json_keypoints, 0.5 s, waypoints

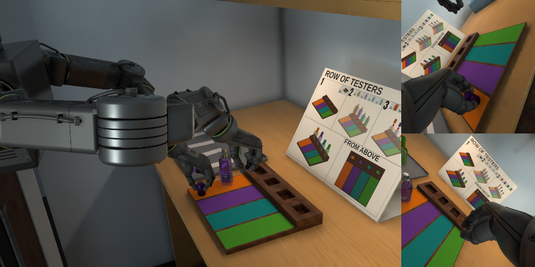R 556 -105 160, 0 1 -100, 98 22 0, 5, tips 13 31 105, 20 48 105, 5 48 105, -8 34 56, -18 33 50. L 464 51 42, 1 2 -100, -95 30 0, 16, tips 12 -24 104, 20 -51 105, 5 -53 105, -8 -36 47, -18 -35 43. Base. Camera 344 -901 604, 13 91 -39, 97 -19 -12
{"right": {"points": [555.2, -105.2, 279.5, 543.5, -107.2, 159.5, 567.6, -101.8, 159.6], "thumb": [12.7, 30.6, 104.6], "index": [19.7, 47.7, 105.0], "middle": [5.2, 47.9, 104.9], "ring": [-8.2, 33.6, 55.7], "little": [-18.2, 32.7, 49.7]}, "left": {"points": [462.7, 48.3, 161.9, 447.1, 56.6, 41.9, 481.0, 45.9, 42.0], "thumb": [12.4, -24.0, 104.4], "index": [19.8, -51.3, 104.8], "middle": [4.8, -52.8, 105.1], "ring": [-8.4, -36.4, 47.0], "little": [-18.1, -34.7, 42.8]}, "base": [0.0, 0.0, 0.000]}

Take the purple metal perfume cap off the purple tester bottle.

{"right": {"points": [554.8, -104.3, 280.5, 542.8, -107.0, 160.4, 567.4, -101.4, 160.5], "thumb": [12.8, 30.5, 104.6], "index": [19.4, 47.5, 105.0], "middle": [5.2, 47.4, 104.7], "ring": [-9.0, 33.7, 55.3], "little": [-18.1, 32.7, 49.7]}, "left": {"points": [462.2, 48.2, 163.9, 444.8, 57.5, 43.8, 483.3, 44.9, 44.1], "thumb": [11.5, -20.6, 104.6], "index": [20.1, -54.0, 105.0], "middle": [5.0, -55.7, 105.2], "ring": [-8.8, -35.0, 47.5], "little": [-17.6, -34.3, 43.1]}, "base": [-0.3, 0.1, 0.000]}
